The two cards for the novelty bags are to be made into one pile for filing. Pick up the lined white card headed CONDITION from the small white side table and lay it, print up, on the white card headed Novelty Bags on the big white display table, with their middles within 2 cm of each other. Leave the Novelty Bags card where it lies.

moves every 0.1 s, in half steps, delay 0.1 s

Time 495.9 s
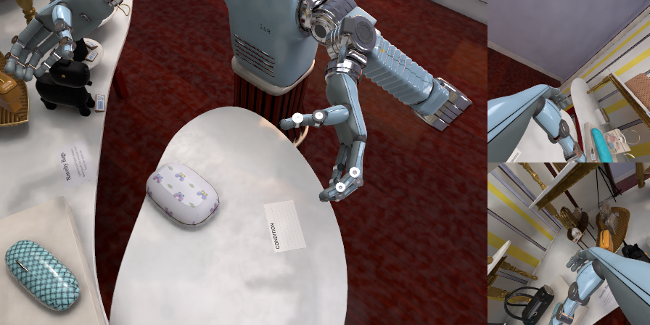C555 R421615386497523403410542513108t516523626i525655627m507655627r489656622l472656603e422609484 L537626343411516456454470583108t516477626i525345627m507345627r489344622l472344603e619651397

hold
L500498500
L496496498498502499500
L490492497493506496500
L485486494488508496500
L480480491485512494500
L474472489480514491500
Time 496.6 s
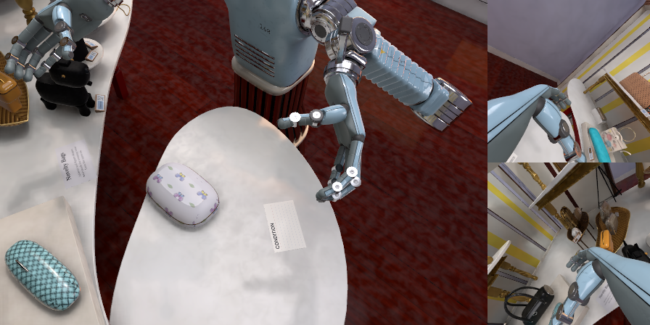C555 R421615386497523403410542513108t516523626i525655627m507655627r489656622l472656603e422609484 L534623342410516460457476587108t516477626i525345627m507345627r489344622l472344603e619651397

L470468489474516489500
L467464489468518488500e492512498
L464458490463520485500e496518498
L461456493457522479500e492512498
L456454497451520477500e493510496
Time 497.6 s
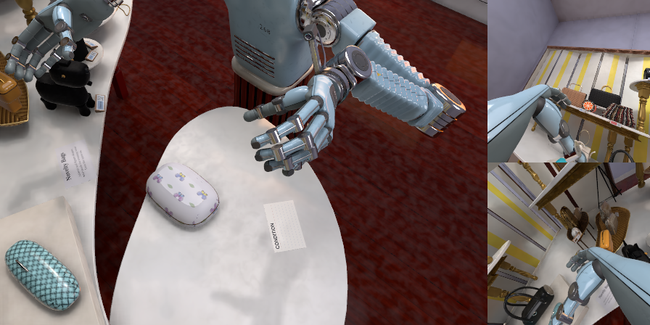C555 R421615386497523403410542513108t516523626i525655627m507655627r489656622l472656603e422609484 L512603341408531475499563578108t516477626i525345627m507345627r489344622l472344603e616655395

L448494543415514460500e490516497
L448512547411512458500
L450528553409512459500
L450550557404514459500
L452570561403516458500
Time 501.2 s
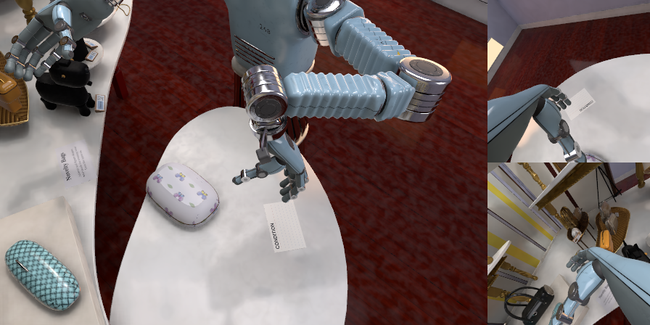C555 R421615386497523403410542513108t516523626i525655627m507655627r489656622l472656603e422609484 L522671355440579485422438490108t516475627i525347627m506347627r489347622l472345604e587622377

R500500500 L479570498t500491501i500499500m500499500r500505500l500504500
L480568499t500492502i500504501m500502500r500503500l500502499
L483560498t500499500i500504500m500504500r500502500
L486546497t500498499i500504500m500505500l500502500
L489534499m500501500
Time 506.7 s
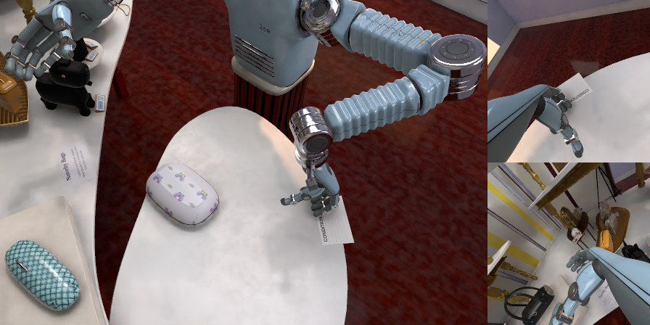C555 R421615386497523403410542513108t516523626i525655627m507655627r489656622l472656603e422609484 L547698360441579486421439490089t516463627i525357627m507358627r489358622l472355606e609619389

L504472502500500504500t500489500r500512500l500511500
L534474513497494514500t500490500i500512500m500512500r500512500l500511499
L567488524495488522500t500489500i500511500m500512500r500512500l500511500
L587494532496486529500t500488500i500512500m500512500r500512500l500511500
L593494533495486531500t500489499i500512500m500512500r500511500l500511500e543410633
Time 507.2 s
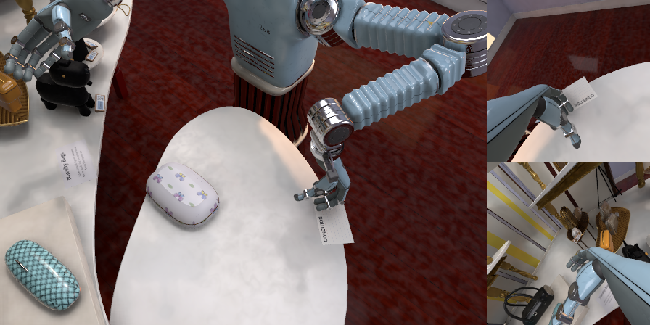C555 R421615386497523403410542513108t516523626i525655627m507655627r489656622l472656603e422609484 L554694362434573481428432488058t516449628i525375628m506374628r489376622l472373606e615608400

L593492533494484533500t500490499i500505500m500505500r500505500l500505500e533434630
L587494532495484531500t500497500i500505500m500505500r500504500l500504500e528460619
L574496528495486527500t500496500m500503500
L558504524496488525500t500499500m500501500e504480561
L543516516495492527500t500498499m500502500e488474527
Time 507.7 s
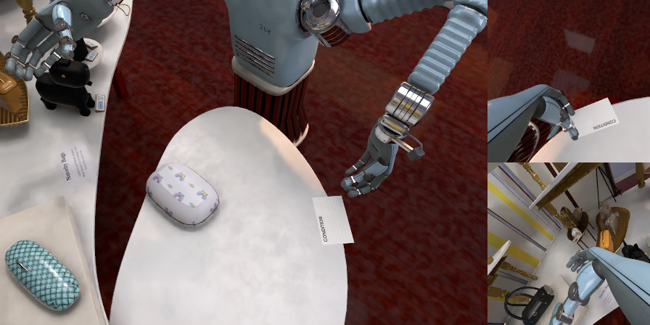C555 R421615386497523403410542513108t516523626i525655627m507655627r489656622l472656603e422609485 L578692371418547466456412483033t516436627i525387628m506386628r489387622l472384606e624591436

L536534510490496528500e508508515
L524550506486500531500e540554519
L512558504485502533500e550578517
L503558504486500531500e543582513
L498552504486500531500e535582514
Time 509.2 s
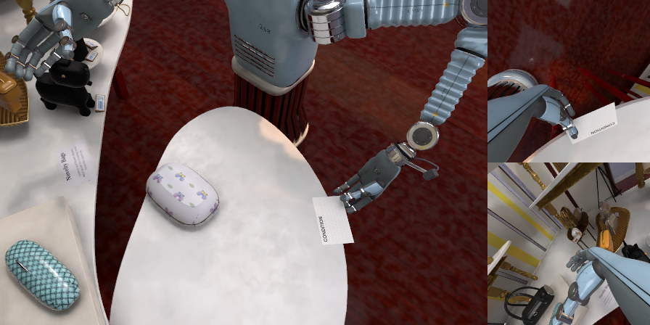C555 R421615386497523403410542513108t516523626i525655627m507655627r489656622l472656603e422609484 L576710369409500459500400500030t516434627i525387628m506388628r489387622l472384606e634613432

L496498503t500496502i500505500m500505500r500505500l500505500
L493498505t500495500
L493498505t500495500i500505500m500505500r500505500l500505500
Lt500495499i500505500m500505500r500505500l500505500
Lt500496499i500505500m500505500r500505500l500505500
Li500505499m500505499r500505500l500505500
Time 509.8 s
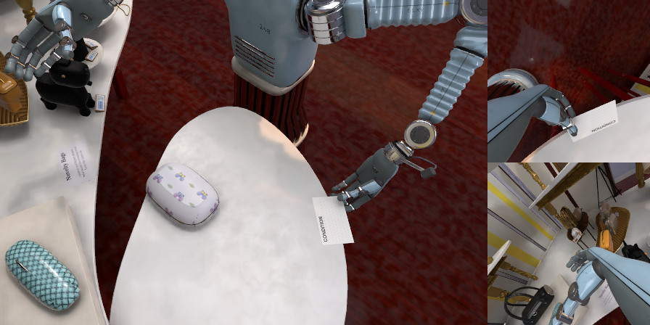C555 R421615386497523403410542513108t516523626i525655627m507655627r489656622l472656603e422609484 L575710370409500459500400500016t516427627i525394628m506395628r489394622l472391606e634613433

Li500505500m500505500r500505500l500505500
Li500505500m500505500r500505500l500505500
Lt500497500i500505500m500505500r500505500l500505500
Lt500495500i500505500m500505500r500505500l500505500
Lt500496500i500505500m500505500r500505500l500505500
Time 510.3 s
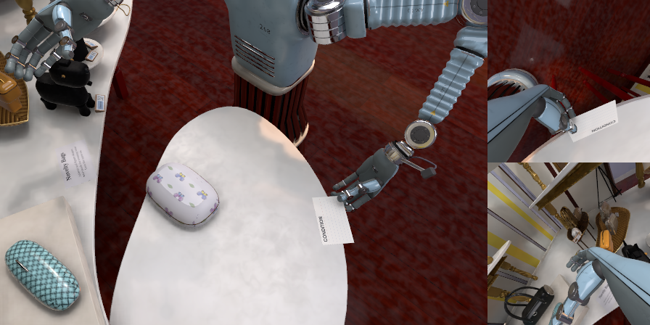C555 R421615386497523403410542513108t516523626i525655627m507655627r489656622l472656603e422609484 L575710370409500459500400500006t516424627i525402627m506403627r489402622l472399606e634613433

Lt500500499i500504500
Lt500497499i500501500m500500499
L500496500500502500500t500494498i500501499m500500499
L500480500t500491497i499502499m500501499e492478498
L500460500500504500500t500492497i499504498m500503499r500504500l500504500
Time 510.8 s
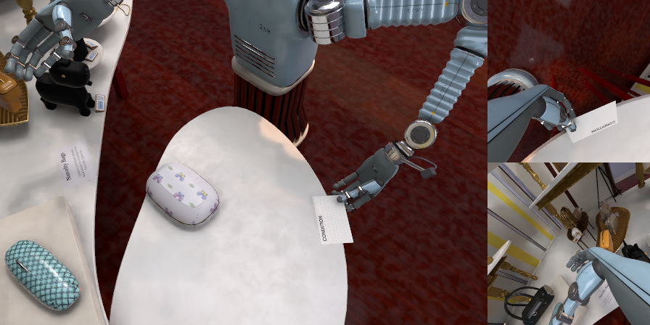C555 R421615386497523403410542513108t516523626i525655627m507655627r489656622l472656603e422609484 L575709369408500460500400500000t516419626i525406627m506405627r489406622l472403606e633611432

L496436500500506500500
L490420497500506500500
L464422490500510500500t501495498i499504499
L435432482500516500500
L415450478498516499500
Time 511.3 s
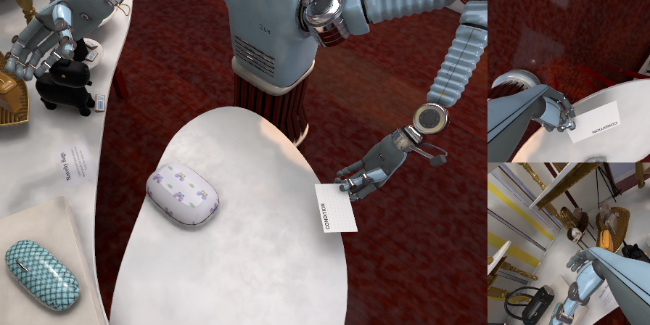C555 R422615386497523403410542513108t516523626i525655627m507655627r489656622l472656603e422609484 L569691368406501467499400499000t516418625i525406627m507405627r489410622l472407606e628598434

L404462476498514499500
L402468475500514500500
L402470475500514500500
L403470478498512499500
L401470486500512500500
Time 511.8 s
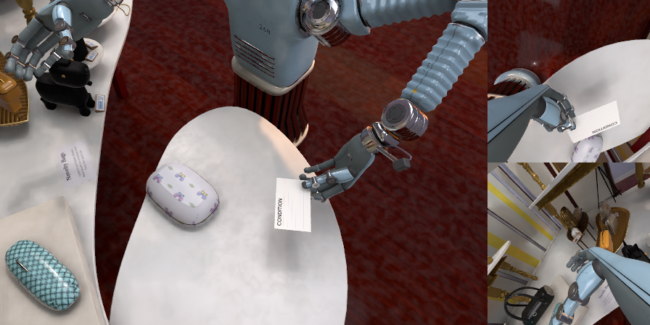C555 R421615386497523403410542513108t516523626i525655627m507655627r489656622l472656603e422609484 L543681362402503480497400500000t516419626i524406626m507406627r489410622l472407606e620595418

L398474496500512500500
L398480505498512499500
L400486517500512500500
L399490528500514500500e486548441
L401494538500514500500
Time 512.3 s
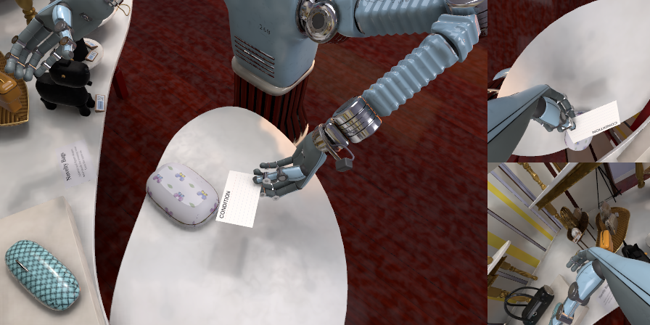C555 R421615386497523403410542513108t516523626i525655627m507655627r489656622l472656603e422609484 L516676364400505492495400500000t516419626i524406626m507406627r489410622l472407606e613601403

L404494540500510500500
L406496536500508500500e480658422
L405494534497508501500e445642424
L400496540499510502500
L401496543500510500500
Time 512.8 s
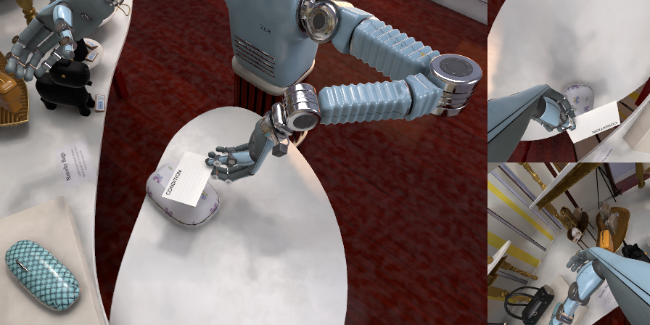C555 R422615386497523403410542513108t516523626i525655627m507655627r489656622l472656603e422609484 L492675374400506501494400501000t516419626i524406626m507406627r489410622l472407606e607631386

L404496544501510498500
L405498543501510498500
L405498543500508500500
L405498543500510500500
L406502541500512500500
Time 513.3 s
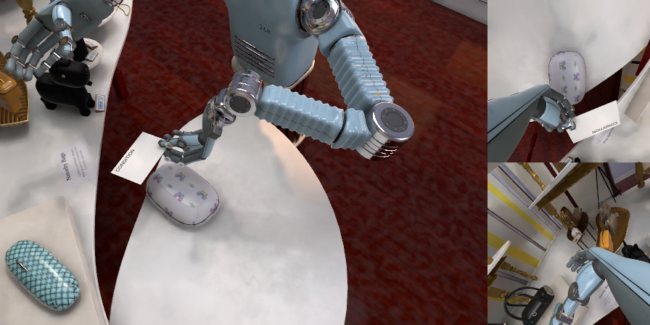C555 R421615386497523403410542513108t516523626i525655627m507655627r489656622l472656603e422609484 L465675386401507510493400501000t516419626i524406626m507406627r489410622l472407606e578648374

L405506538500510500500
L407518535500506500500
L412530530500502500500
L423538521
L439538513
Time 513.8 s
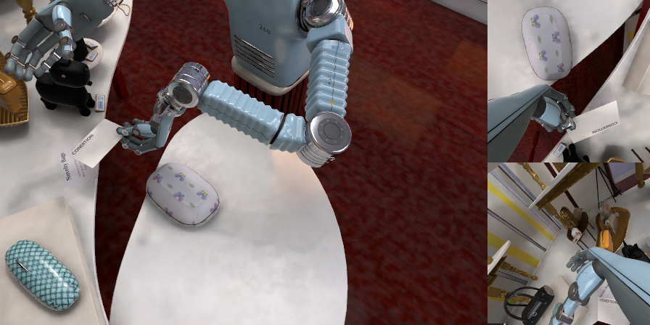C555 R421615386497523403410542513108t516523626i525655627m507655627r489656622l472656603e422609484 L439679396402508518492400502000t516419626i524406626m507406627r489410622l472407606e549654374

L457532509
L470524505
L486512501
hold
L501500498
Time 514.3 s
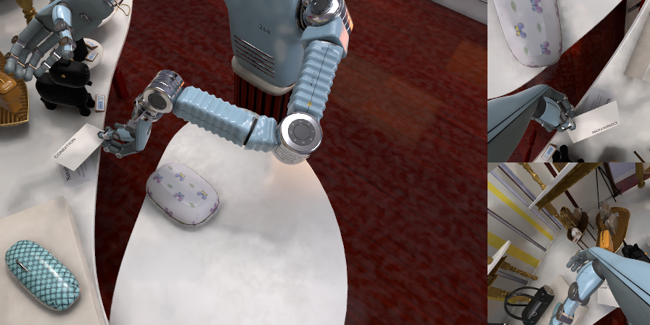C555 R421615386497523403410542513108t516523626i525655627m507655627r489656622l472656603e422609484 L428686399402508518493400502000t516419626i524406626m507406627r489410622l472407606e539658378

hold
L501502498
L501508498501500503500
L498518495503500504500
L497528492503500506500
L497534492503498506500
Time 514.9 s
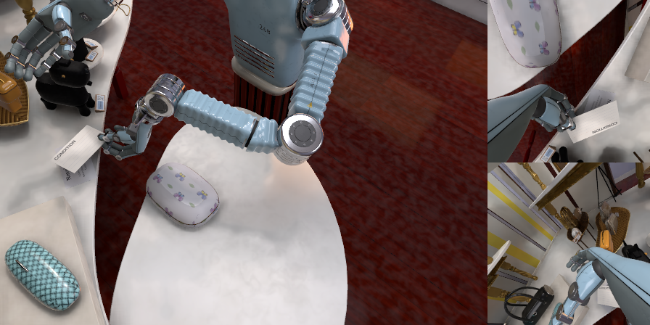C555 R421615386497523403410542513108t516523626i525655627m507655627r489656622l472656603e422609484 L428688398402506518494400501000t516419626i524406626m507406627r489410622l472407606e540660378

L500532496503498504500
L500526500
L500518500
L500512500
hold
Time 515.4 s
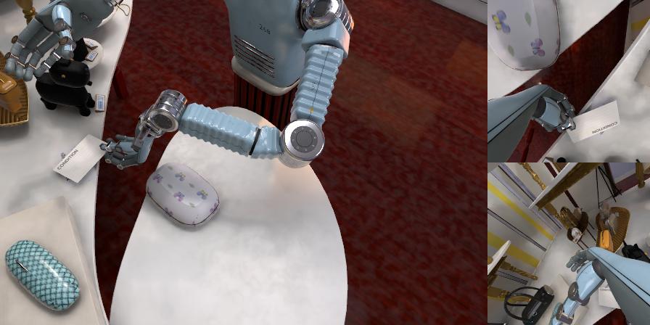C555 R421615386497523403410542513108t516523626i525655627m507655627r489656622l472656603e422609484 L427696396401503517497400499000t516419626i524406626m507406627r489410622l472407606e542665379

hold
hold
hold
Li500503500m500503499
L501498503
hold
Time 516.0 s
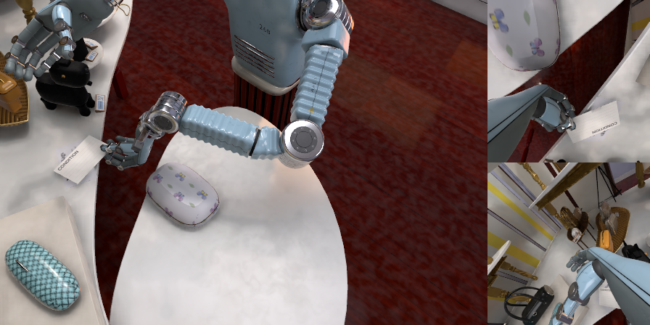C555 R421615386497523403410542513108t516523626i525655627m507655627r489656622l472656603e422609484 L427696397401503517497400499000t516419626i525406627m507406627r489410622l472407606e542665379

hold
hold
Lt501497499i499501499m500502499
Lt499500500i500501500m500501500
Lt500502500i500498500m500498500r500498500l500498500
Lt500505501i500496500m500495500r500495500l500495500
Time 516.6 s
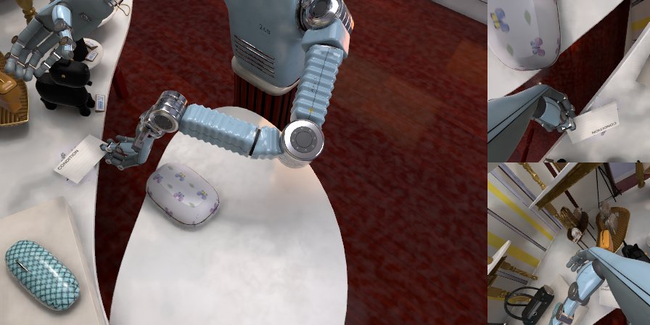C555 R421615386497523403410542513108t516523626i525655627m507655627r489656622l472656603e422609484 L427696397402503517497400499000t516420626i525406627m507405627r489410622l472407606e542665379

Lt500511501i502487500m500490500r500489500l500487500
Lt500513502i500485500m500486500r500483500l500482500
Lt501503500i500490500m500490501r500485500
Lt500501500i499496500r500491500
Lt499504500
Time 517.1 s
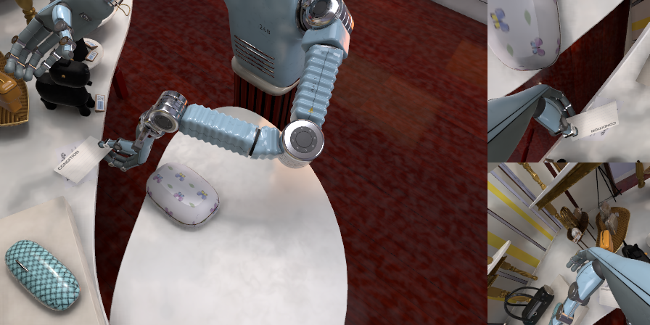C555 R421615386497523403410542513108t516523626i525655627m507655627r489656622l472656603e422609484 L427696397402503517497400499022t517430627i525391627m507391627r489391622l472388607e542665379

Lt499502500
L505500503500494500500t499504500
L514500512500482500500t501497498
L520500517501472498500t501497498
L523500521501466498500
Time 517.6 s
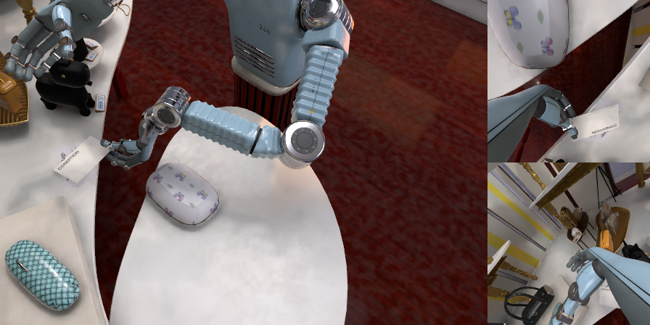C555 R421615386497523403410542513108t516523626i525655627m507655627r489656622l472656603e422609484 L430696398400503505497400499025t516432627i525391627m507391627r489390622l472387606e543667380

L523500521501464498500
L523498521501464498500
L519494519501468498500
L517488516501474498500
L509480509501482498500
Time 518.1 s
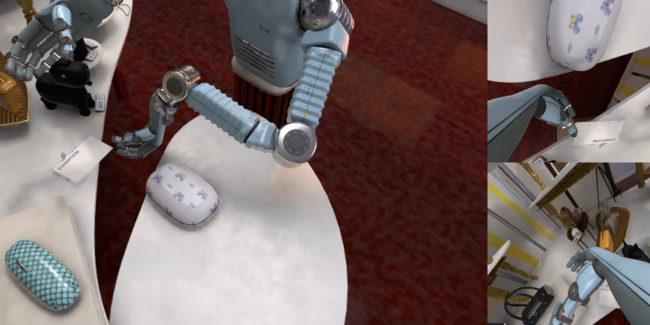C555 R421615386497523403410542513108t516523626i525655627m507655627r489656622l472656603e422609484 L435695402403505477496400497024t516431627i525391627m507391627r489390622l472387606e540670382

L498472499
L486476493
L475490487
L473496483
L476498485
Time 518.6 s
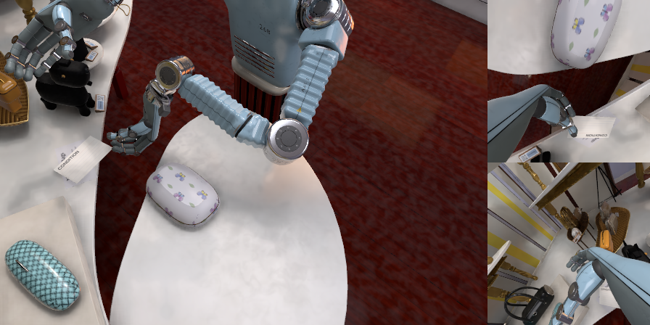C555 R421615386497523403410542513108t516523626i525655627m507655627r489656622l472656603e422609484 L431691399404505471495400496024t516431627i525391627m507391627r489390622l472387606e534668383

L483500489
L488500493
L496496498
L510490507
L523478512
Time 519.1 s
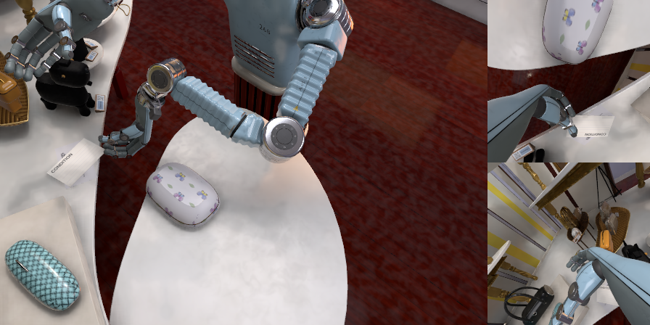C555 R421615386497523403410542513108t516523626i525655627m507655627r489656622l472656603e422609484 L429690398404506472495400496024t516431627i525391627m507391627r489390622l472387606e533667384

L532464517
L533452520
L531442519
L527440517
L524446515e497466489
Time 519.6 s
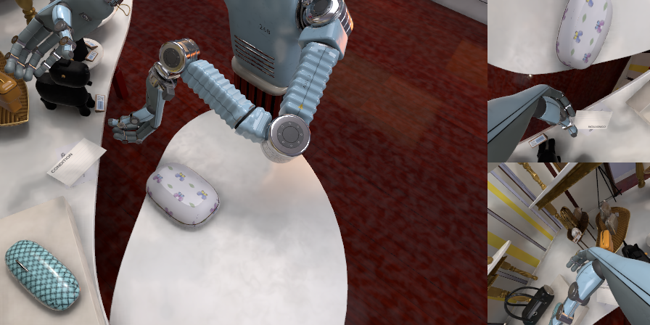C555 R421615386497523403410542513108t516523626i525655627m507655627r489656622l472656603e422609484 L438677403404505472495400496024t516431627i525391627m507391627r489390622l472387606e534661381

L520458513
L515468510
L508480506
hold
L502498501
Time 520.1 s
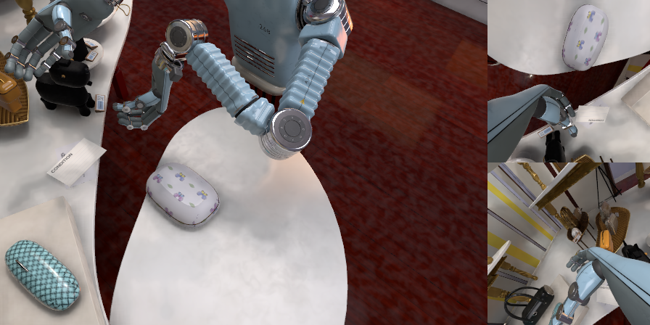C555 R421615386497523403410542513108t516523626i525655627m507655627r489656622l472656603e422609484 L441670405404506472495400496024t516431627i525391627m507391627r489390622l472387606e533657379

hold
hold
L500500500
hold
hold
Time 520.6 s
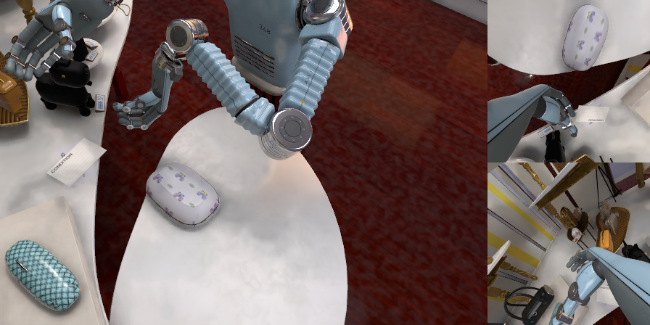C555 R421615386497523403410542513108t516523626i525655627m507655627r489656622l472656603e422609484 L441670405404505472495400497024t516431627i525391627m507391627r489390622l472387606e533657379

hold
hold
hold
hold
hold
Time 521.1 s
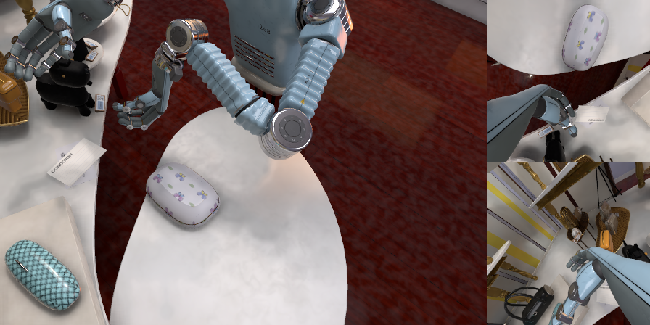C555 R421615386497523403410542513108t516523626i525655627m507655627r489656622l472656603e422609484 L441670405404505472495400497024t516431627i525391627m507391627r489390622l472387606e533657379

done
